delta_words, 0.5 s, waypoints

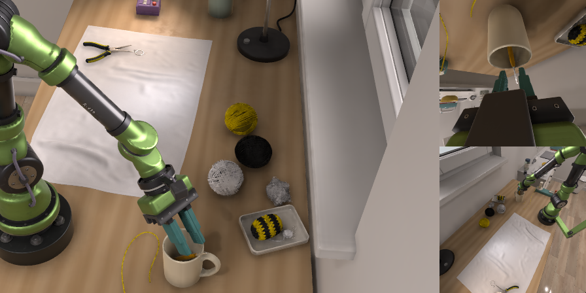R -8 937 652, 45 79 -42, 68 0 73, 26. Camera 1061, 4 72 69, 100 -5 0

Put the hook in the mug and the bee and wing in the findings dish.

R left 20 up 50 away 20 tipaway 0
